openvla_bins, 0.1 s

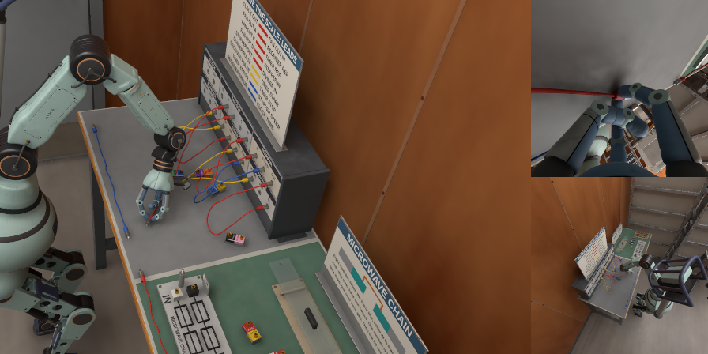R -350 122 1853, -26 96 13, -10 11 -99, 17, tips 0 28 101, 11 1 143, -11 2 143. Base. Camera 1418, 16 -72 -68

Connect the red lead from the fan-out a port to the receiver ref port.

130 119 122 132 125 122 25 128 128 128 128 128 128 128 128 128 128 128 128
